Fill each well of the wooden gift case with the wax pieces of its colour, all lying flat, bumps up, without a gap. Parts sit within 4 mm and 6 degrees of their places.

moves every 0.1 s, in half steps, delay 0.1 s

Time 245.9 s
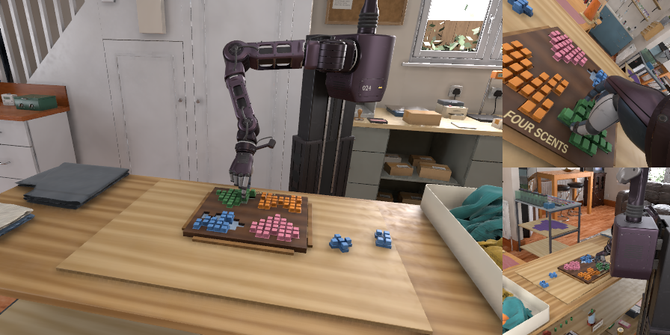C522 R498601451501600500480500402030t514509605i513565605m506538552r492536547l482535543e488506517

R502510499
R503510501
R504512499
R504512499
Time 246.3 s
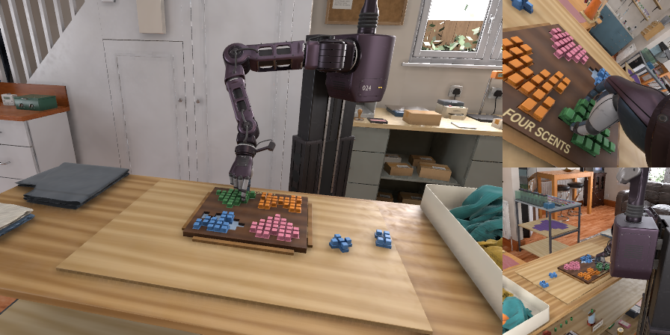C522 R497603451501600500480500402030t513509605i513565605m506538552r492536547l482535543e488508516

hold
hold
R504506499
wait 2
R504496500
R504488500
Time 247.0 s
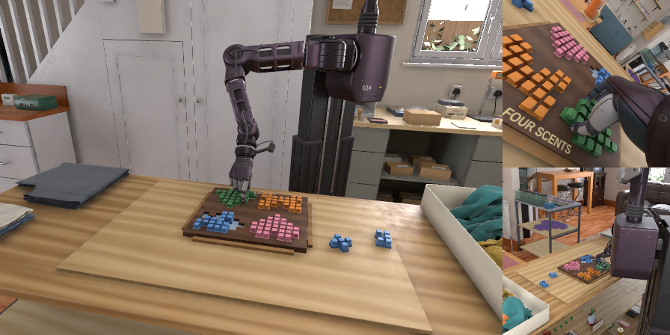C522 R497603451501600500480500402030t512509605i512565605m506538552r492536547l482535543e488509516

R504482499
R504480499
R502484499
hold
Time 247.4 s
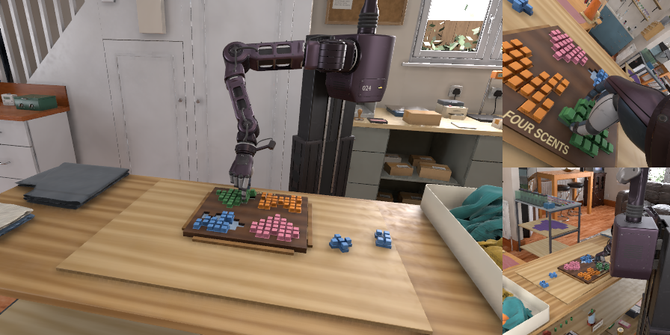C522 R498601451501600500480500402030t514509605i513565605m506538552r492536547l482535543e488507516

R502498499t500514498
hold
hold
Rt500513499
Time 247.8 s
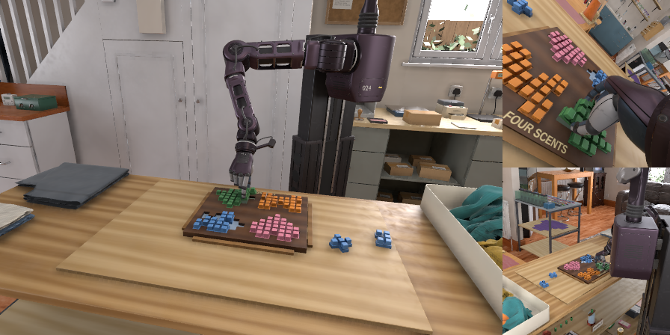C522 R497600451501600500480500402030t514509605i513565605m506538552r492536547l482535543e488506517

hold
hold
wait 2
R504500500503498512500
R506500500505498524500
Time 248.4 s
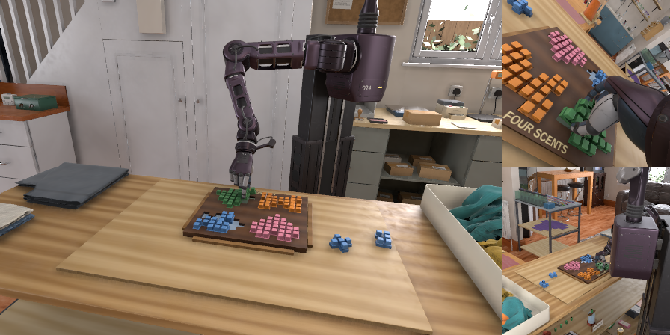C522 R497600451501600500480500402030t513509605i513565605m506538552r492536547l482535543e488506517

R508502499506498532500
R508502499506498532500
R506500500504498522500
R504502500502498510500
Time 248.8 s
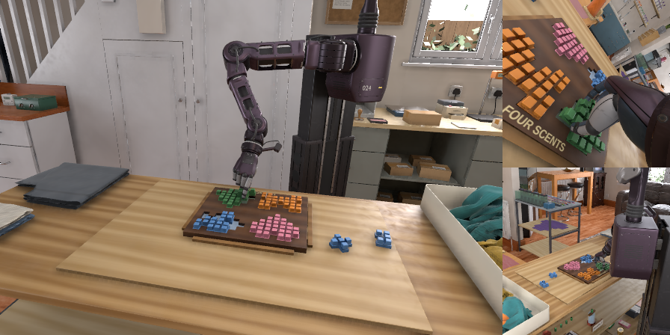C522 R498600451483599503482500402030t513509605i513565605m506538552r492536547l482535543e488507513

R504506499
R502510499
R502512499
R502510499
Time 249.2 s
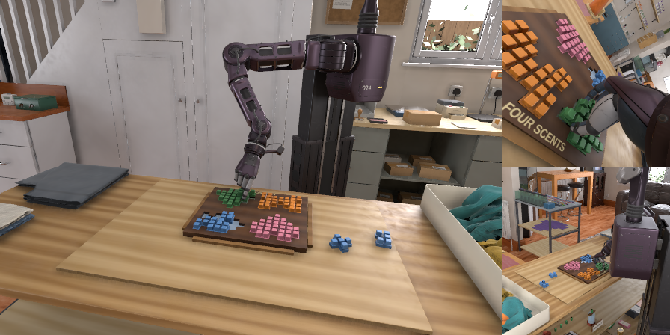C522 R498601451479598504483500402030t513509605i513565605m506538552r492536547l482535543e488508511

R502512499e500502485
R503512501e500496474
R503510501e501492470
R504506500e500492478
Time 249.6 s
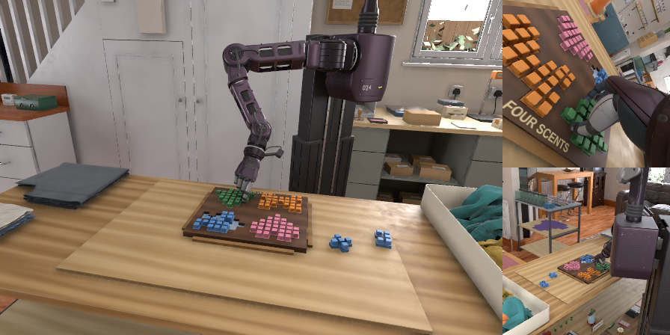C522 R498604451479598504483500402030t513509605i513565605m506538552r492536547l482535543e488508509

Re500494485
R502504499
hold
hold
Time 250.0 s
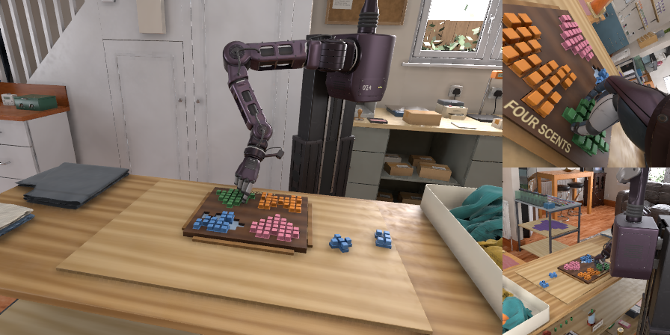C522 R498604451479598503482500402030t513509605i512565605m506538552r492536547l482535543e488507506

R502502499t500510499i501490499
R502500499t500503500i500497500
Rt500499500i500501500
R502498499t500497500i500503500
R502490499t500495500i500505500
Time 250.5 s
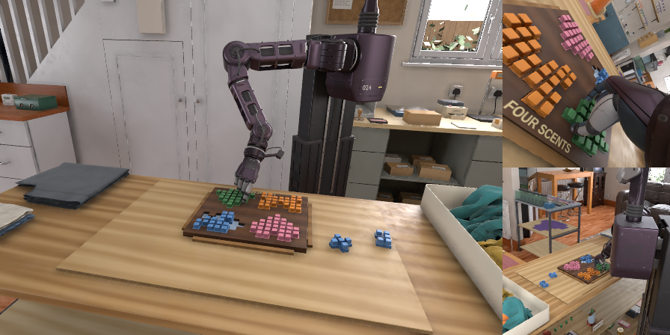C522 R498604451479598504483500402032t512508605i512566605m506538552r492536547l482535543e488507506

R502480499t500494500i500509500m500499504r500500503l500500502
R503468501t500497500i500507500m500499505r500499503l500499503
R506462500t501500500r500498506l501498505
R520468490503492497500t500502500i501500500m500500505r500500503l500499503
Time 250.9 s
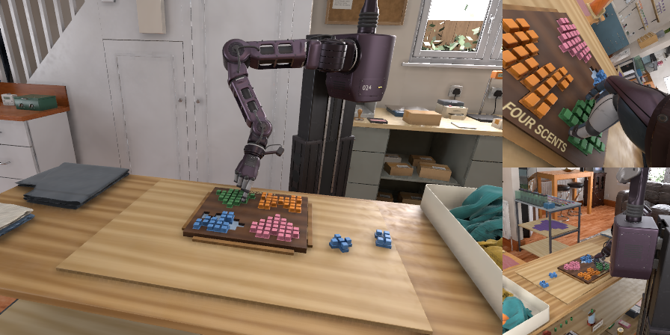C522 R498601451479598504483500402041t512502605i512574605m506537555r492535549l482534544e488505507

R538480476508482493500m500500505r500500503
R564486460513470489500r500500502l500500501
R583484448516462487500m500500503r500499503l500500501
R599482439518456486500r500500502
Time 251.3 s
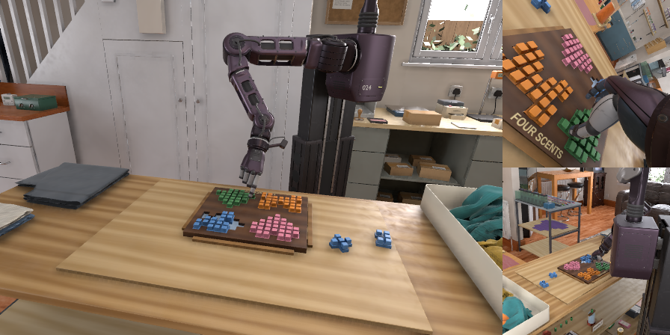C522 R504596448483598506493505400039t513504605i513574605m506537561r492534553l482533547e488500504

R605482439520454486500r500500501l500500501
R610482435518450486500l501500502
R610484435516450487500
R612488434514448486500
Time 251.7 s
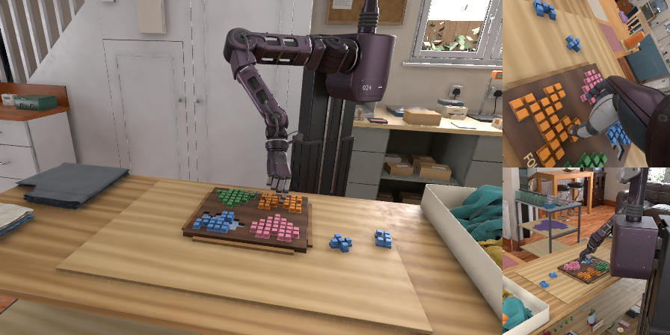C522 R523593436488598515524517404039t512504605i513574605m506537562r492534555l482533549e491499488

R609492438511450485500
R609494438509450484500
R609498439506448483500
R611504439503448481500
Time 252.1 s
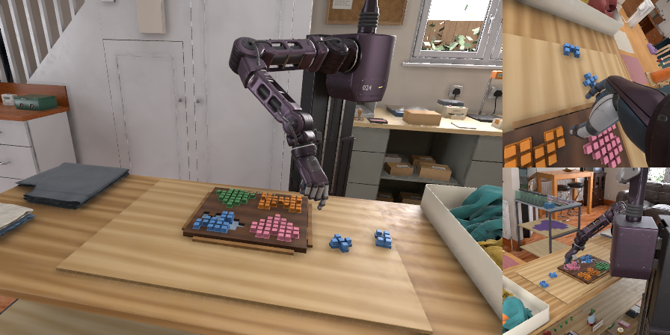C522 R544591424492598520556521420039t512504605i513574605m506537563r492534555l482533550e497506474

R609512438503450480500
R607518438502450478500e575556423
R605522439503450475500e588560424
R593524446502456478500e589558437
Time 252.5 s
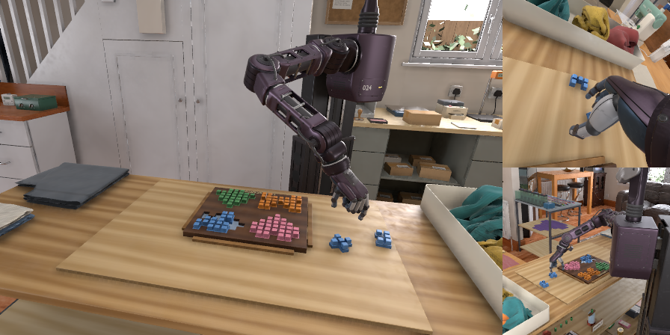C522 R565594412498598521582514444039t512504605i513574605m506537563r492534555l482533550e509517460

R579524456503464480500e585556453
R557520469502474484500e571544468
R539518480502482488500
R520512490
